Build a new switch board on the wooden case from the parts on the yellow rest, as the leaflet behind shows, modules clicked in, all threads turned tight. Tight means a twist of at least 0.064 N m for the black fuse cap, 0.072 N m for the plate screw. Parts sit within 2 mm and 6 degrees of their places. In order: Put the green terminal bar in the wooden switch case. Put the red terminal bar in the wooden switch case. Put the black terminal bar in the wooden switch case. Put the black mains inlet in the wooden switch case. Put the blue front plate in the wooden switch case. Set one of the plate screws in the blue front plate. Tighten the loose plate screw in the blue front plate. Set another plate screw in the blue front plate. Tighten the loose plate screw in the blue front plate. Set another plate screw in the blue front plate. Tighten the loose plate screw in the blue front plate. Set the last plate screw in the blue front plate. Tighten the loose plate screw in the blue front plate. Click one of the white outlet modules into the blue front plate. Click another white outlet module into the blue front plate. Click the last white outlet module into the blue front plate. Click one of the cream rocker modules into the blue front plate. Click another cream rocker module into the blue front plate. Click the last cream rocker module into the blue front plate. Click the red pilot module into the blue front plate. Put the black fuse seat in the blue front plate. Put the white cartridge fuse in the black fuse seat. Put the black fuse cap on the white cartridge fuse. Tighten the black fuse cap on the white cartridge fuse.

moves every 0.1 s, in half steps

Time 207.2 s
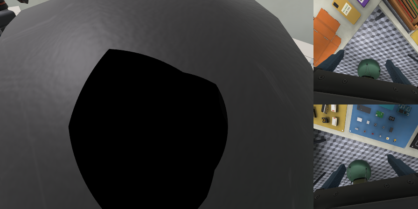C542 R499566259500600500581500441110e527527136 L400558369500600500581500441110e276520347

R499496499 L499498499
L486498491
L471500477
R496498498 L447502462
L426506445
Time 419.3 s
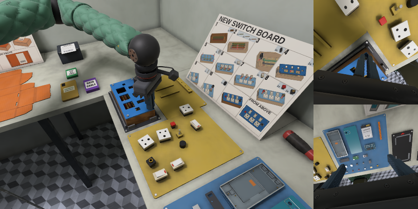C542 R564566259500600500542500409110e528527138 L489610368501600500456500410007e393543449

hold
hold
L497498501500500500500
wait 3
L498498499500500500510
L498498499500500500506
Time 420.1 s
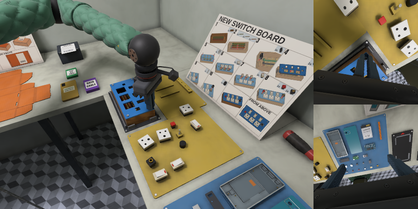C542 R563567259500600500542500409110e528527138 L489610368501600500456500410008e393542449

hold
hold
L497496501500494500500
L496496501500458500500
L496498501500418500500
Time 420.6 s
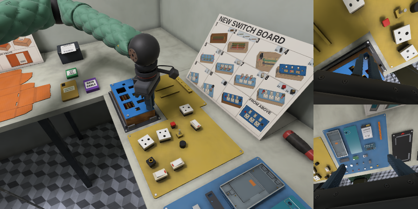C542 R563567259500600500542500409110e528527138 L489610368500600500474500403013e393542449

L496498499500394500500e508514496
L498498499500388500500
L498496499500386500500e507508498
L498498499498388499500
L498498499498388499500
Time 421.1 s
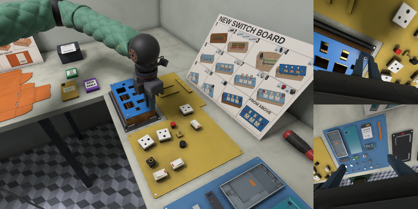C542 R563567259500600500542500409110e528527138 L489610367500600500567500426013e393545449

L497498501500388500500e505512498
L497498501500388500500
L498496499500386500500
L498498499500388500500e508514496
L498498499500388500500
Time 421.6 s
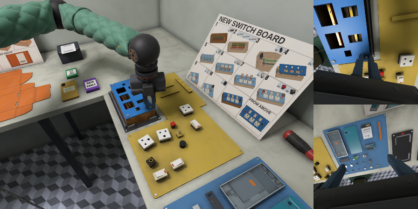C542 R563567259500600500542500409110e528527138 L489610368500600500599500517013e393548449

L497498501500388500500
L497498501500386500500e505512498
L498498499500390500500
L498498499500386500500
L498498499500388500500
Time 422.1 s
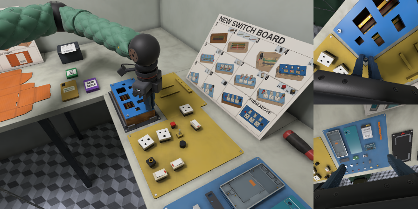C542 R563567259500600500542500409110e528527138 L489610368500600500538501593013e392550449

L498496499501386498500e505510498
L498498499500390500500
L497498501500388500500
L497498501500390500500
L498498499500390500500e508514494
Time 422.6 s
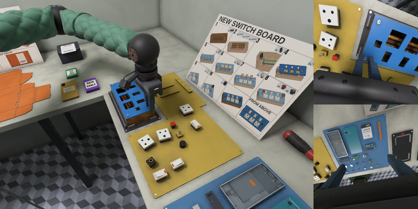C542 R563567259500600500542500409110e528527138 L489610368500600500450500587013e392553448

L498498499500388500500
L498498499500388500500
L498498499500390500500e508512496
L498496499500388500500
L498496499500388500500
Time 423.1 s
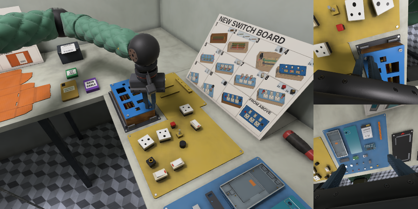C542 R563567259500600500542500409110e528527138 L489610368500600500400500495013e392556448

L498498499500416500500
L497498501500458500486
hold
L498498499
hold
hold
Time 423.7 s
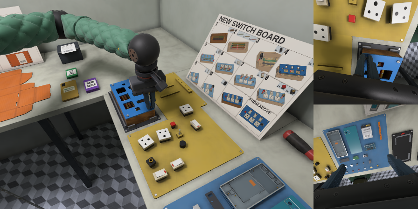C542 R563567259500600500542500409110e528527138 L489610368500600500406500467008e391558448

L496498499500528500500
L496498499500572500500e509490499
L496498499500602500500
L496498499500614500500
L496498499500616500500
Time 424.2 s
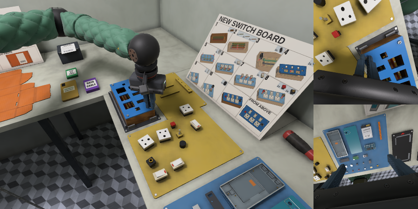C542 R563567259500600500542500409110e528527138 L489610368500600500408500538008e392555448

L496498499500616500500e511490498
L496498499500612500500
L496498499500616500500
L496498499500614500500e511490498
L496498499500616500500
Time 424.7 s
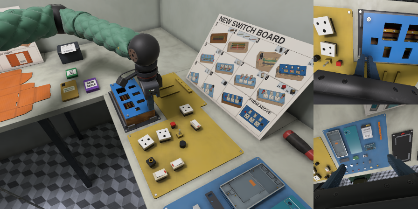C542 R563567259500600500542500409110e528527138 L489610368501600500473500596008e392552449

L496498499500614500500
L496498499500614500500e511490498
L496498499500614500500
L496498499500614500500
L496498499500614500500
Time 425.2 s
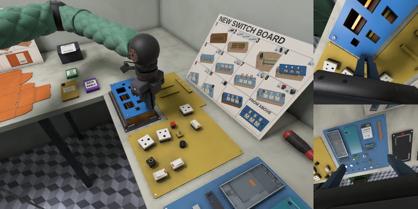C542 R563567259500600500542500409110e528527138 L489610368500600500574500567008e392550449

L496498499502614501500e511490499
L496498499502612501500
L496498499500616500500
L496498499500616500500
L496498499500612500500e509490499
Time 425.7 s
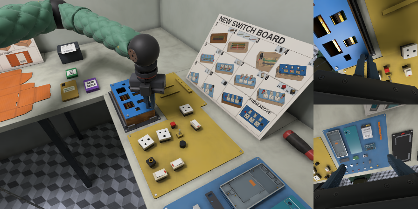C542 R563567259500600500542500409110e528527138 L489610368501600500596499473008e393547449

L498498499500614500500
L498498499499612502500
L498498499499614502500
L498498499500612500500e509490499
L498498499500612500500
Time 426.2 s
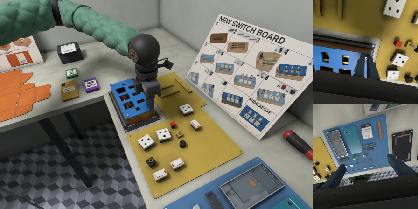C542 R563566259500600500542500409110e528527138 L489610368500600500528500404008e393544449

L498498499500610500500
L498498499500612500500
L498498499501594498500e510496497
L498498499501554498500
hold
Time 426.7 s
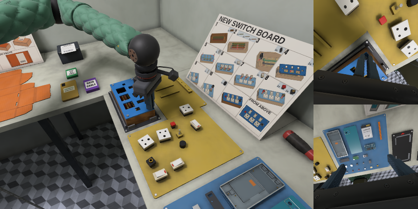C542 R563566259500600500542500409110e528527138 L489610368500600500456500410008e393542449

hold
L498498499500500500510
L498498499500500500506
hold
hold
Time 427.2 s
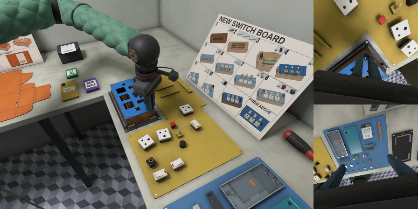C542 R563567259500600500542500409110e528527138 L489610368500600500456500410014e394542449

L498498499500496500500
L498498499500464500500
L497496501500422500500
L497496501500394500500e504508499
L497498501500388500500
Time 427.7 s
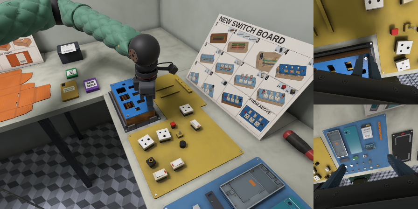C542 R563567259500600500542500409110e528527138 L489610368500600500500500400014e393543449

L498498499500386500500
L498498499500388500500e508512496
L498498499500388500500
L496498499500388500500
L496498499500388500500e505514498
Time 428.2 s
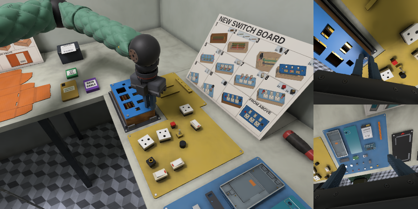C542 R563567259500600500542500409110e528527138 L489610367499600500590501456014e393546449

L498496499501390498500
L499498502501388498500
L497498501500388500500e505512498
L497498501500388500500
L498496499500386500500
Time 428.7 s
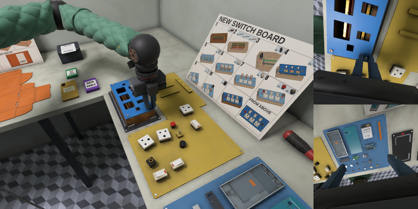C542 R563567259500600500542500409110e528527138 L489610368500600500585500552014e393548449

L498498499501386498500e503514499
L498498499501390498500
L498498499500388500500
L498498499498386499500e506514496
L498498499500386500500
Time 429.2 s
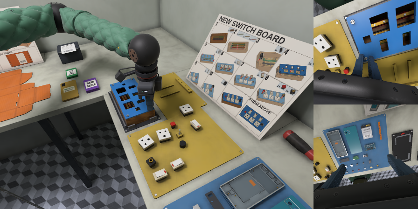C542 R563566259500600500542500409110e528527138 L489610368500600500502500600014e392551449

L497498501500390500500
L498498499500386500500e505514498
L497496501500386500500
L498498499500390500500
L498498499500390500500
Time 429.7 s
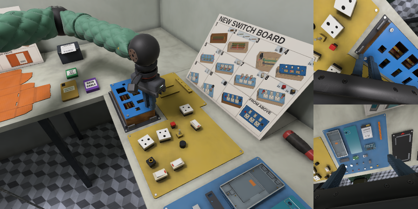C542 R563567259500600500542500409110e528527138 L489610368500600500416500555014e392554448

L498498499500388500500e505512498
L498498499500388500500
L498498499500388500500
L498498499500412500500
L497498501500454500500
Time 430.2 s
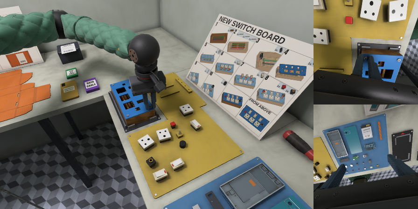C542 R563567259500600500542500409110e528527138 L489610367500600500405500470014e391558448

L497498501500486500486
L498496499
hold
hold
L496496499500524500500
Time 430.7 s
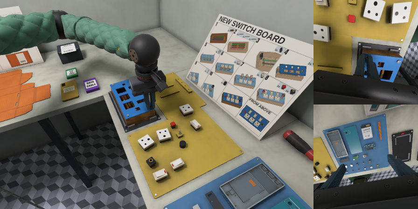C542 R564567259500600500542500409110e528527138 L489610368500600500405500467007e391558448

L496496499500568500500e509492499
L496496499500600500500
L496496499500612500500
L496498499500612500500e508488501
L496498499500616500500
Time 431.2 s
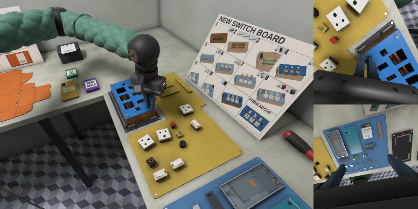C542 R563567259500600500542500409110e528527138 L489610368500600500411500545007e392555448

L496496499500614500500
L496496499500614500500
L496498499500614500500e509490499
L496498499500614500500
L496496499499614502500
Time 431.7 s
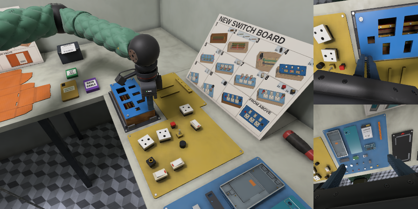C542 R563566259500600500542500409110e528527138 L489610368501600500500500600007e392552449

L496496501499614502500e509492499
L496498501500614500500
L496496501500612500500
L496496499500614500500e511488499
L496498499500612500500
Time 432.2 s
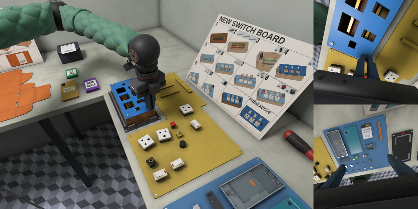C542 R563567259500600500542500409110e528527138 L489610368500600500585500553007e393549449

L496496499500614500500
L496496501500614500500
L496498501500612500500e506490500
L497498501500614500500
L498498499500612500500
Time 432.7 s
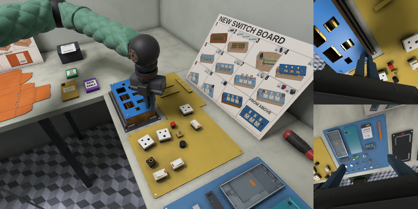C542 R563566259500600500542500409110e528527138 L489610368500600500590500455007e393546449

L498496499500610500500
L498498499500610500500e511492498
L498498499500610500500
L498496499500614500500
L498496499501614498500e506492500
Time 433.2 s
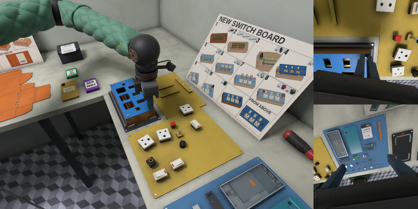C542 R563567259500600500542500409110e528527138 L489610368500600500510500401007e393544449

L498498499501612498500
L498498499500596500500
L498496499500558500500
hold
hold
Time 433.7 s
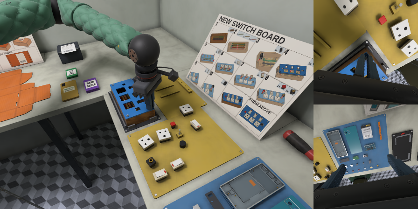C542 R563567259500600500542500409110e528527138 L489610368500600500456500410007e393543449

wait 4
L499496497
hold
hold
L498496499500500500510
L498496499500500500506
hold
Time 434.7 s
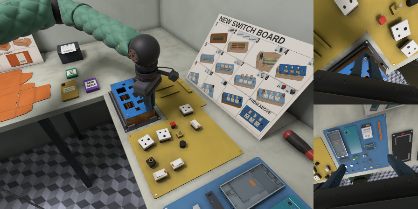C542 R563566259500600500542500409110e528527138 L489610367500600500456500410016e394543449

hold
hold
L498498499500468500500
L498498499500424500500e507506498
L498498499500396500500
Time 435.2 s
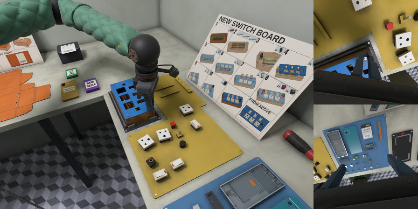C542 R563567259500600500542500409110e528527138 L489610367500600500480500402013e394543449

L497498501500390500500
L496498501500388500500e505512498
L497496501500388500500
L498496499500386500500
L498498499500388500500e508512496
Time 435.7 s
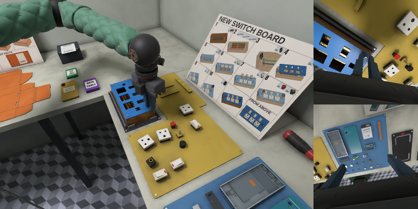C542 R563567259500600500542500409110e528527138 L489610367500600500578500437013e393545449

L498500499500390500500
L498498499500388500500
L498498499500388500500e508514496
L498496499501386498500
L497496501501388498500
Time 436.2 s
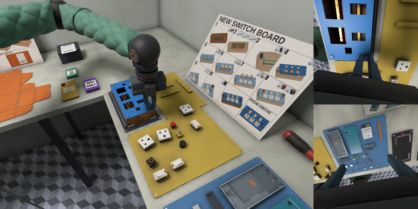C542 R563567259500600500542500409110e528527138 L489610367500600500595500533013e393548449

L497498501500390500500e503514499
L497498501500388500500
L498498499500386500500
L498498499500388500500e505512498
L498498499500388500500
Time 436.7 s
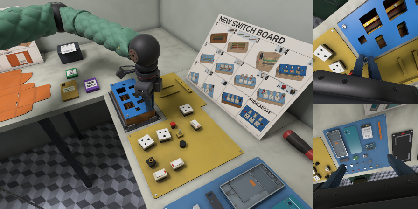C542 R563566259500600500542500409110e528527138 L489610367500600500522500597013e393551449

L498498499500388500500
L498498499500390500500e505514498
L498498499500388500500
L498496499500388500500
L498498499500388500500e506516496
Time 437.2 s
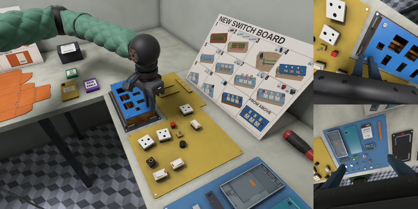C542 R563567259500600500542500409110e528527138 L489610367500600500438500578013e392554448

L498498499500388500500
L498498499500388500500
L497498501500386500500e506514496
L497498501500388500500
L498496499500410500500
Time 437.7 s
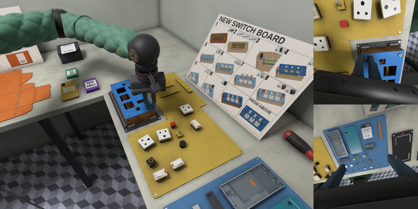C542 R563567259500600500542500409110e528527138 L489610367500600500401500490013e392557448

L498498499500448500500
L498498499500484500486
hold
hold
hold
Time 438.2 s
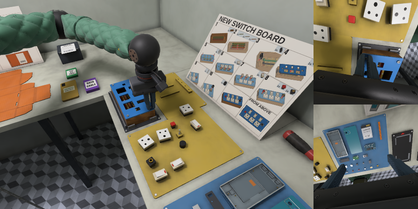C542 R564567259500600500542500409110e528527138 L489610367500600500406500467008e392558448

L496496499500522500500
L496496499500564500500e509492499
L496496499500598500500
L496496499500612500500
L496498499500612500500e508490501
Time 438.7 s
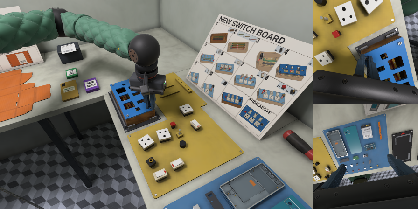C542 R563567259500600500542500409110e528527138 L489610367500600500406500534008e392556448

L496498499500612500500
L496496499500614500500
L496496499500612500500e509492499
L496496499500614500500
L496496499500614500500
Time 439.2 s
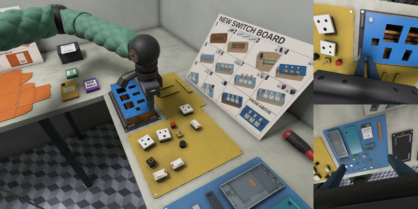C542 R563566259500600500542500409110e528527138 L489610367500600500469500595008e392553448

L496496499500614500500e508486501
L496496499500614500500
L496496499500616500500
L496496499500614500500
L496496499500614500500e509492499
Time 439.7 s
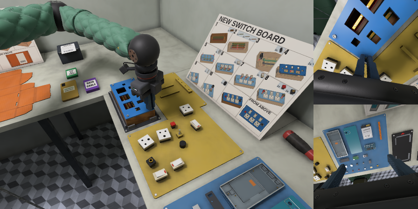C542 R563567259500600500542500409110e528527138 L489610367501600500571500570008e392550449

L496498499500614500500
L496498499500614500500
L496496499500616500500e509488499
L496496499499612502500
L496496499499596502500
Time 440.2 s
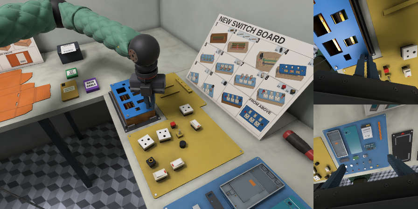C542 R563566259500600500542500409110e528527138 L489610367500600500597500477007e393546449

L496498499500568500500
L497498501500490500500
hold
hold
L498498499
hold
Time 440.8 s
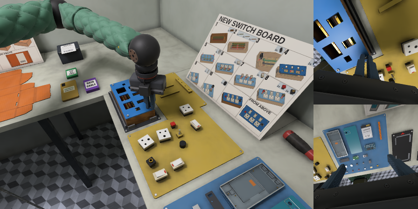C542 R563567259500600500542500409110e528527138 L489610367500600500597500474007e393547449

L498498499500504500500
L497498501500538500500
L497500501500578500500e509492499
L497500501501602498500
L497500501501608498500
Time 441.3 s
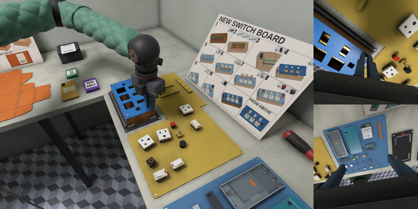C542 R563567259500600500542500409110e528527138 L489610367501600500568499427007e393545449

L497500501502608501500
L497500501502606501500e514490496
L497498501500608500500
L498498499500606500500
L497498501500608500500
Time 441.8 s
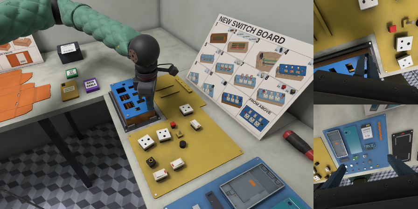C542 R563567259500600500542500409110e528527138 L489610368500600500480500402007e393543449

L498498499500602500500e511492498
L498498499500568500500
hold
L498498499500506500500
hold
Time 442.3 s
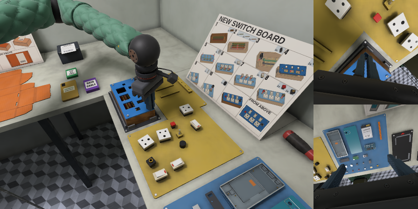C542 R563567259500600500542500409110e528527138 L489610368500600500444500417007e394541449

hold
hold
hold
L498500499
hold
hold
L498498499
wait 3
L498498499500500500510
L498498499500500500506
hold
hold
